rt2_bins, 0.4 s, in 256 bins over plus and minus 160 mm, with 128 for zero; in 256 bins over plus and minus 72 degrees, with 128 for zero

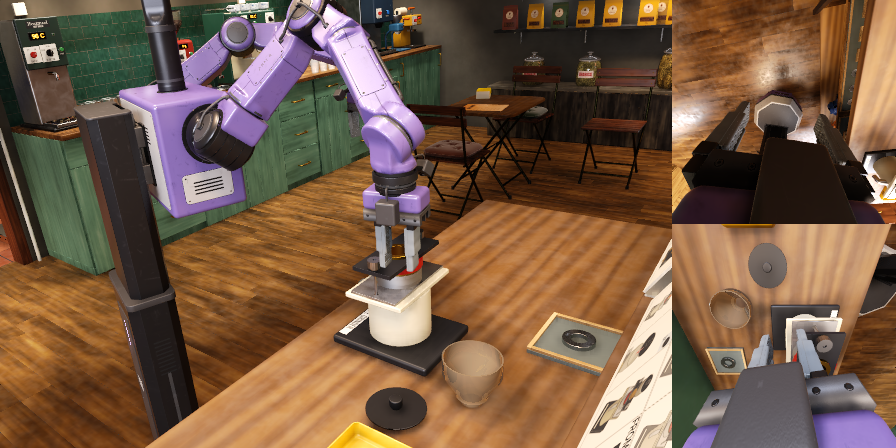R 198 -633 229, 0 0 -100, -51 86 0, 36. L 586 35 254, 0 0 -100, 0 -100 0, 94. Base. Camera -288 -1295 633, 46 81 -38, 85 -52 -8

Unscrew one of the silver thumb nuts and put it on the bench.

0 127 150 130 128 128 99 158 128 128 128 128 128 128 0 128 128 128
